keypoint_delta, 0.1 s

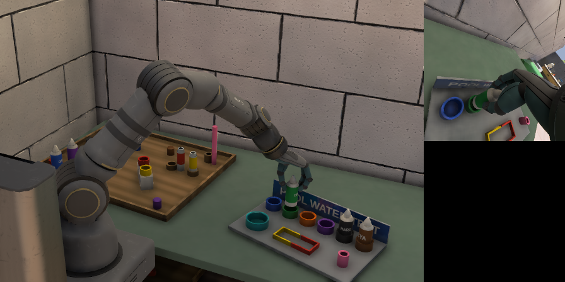R 217 735 1266, 1 100 0, 100 -1 8, 24, tips 13 20 104, 20 57 105, 6 57 105. Base. Camera 1692, 1 44 90, 100 -2 0

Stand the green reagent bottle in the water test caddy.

R499501500516501502486501499t501510497i499495499m500495498 B500500500
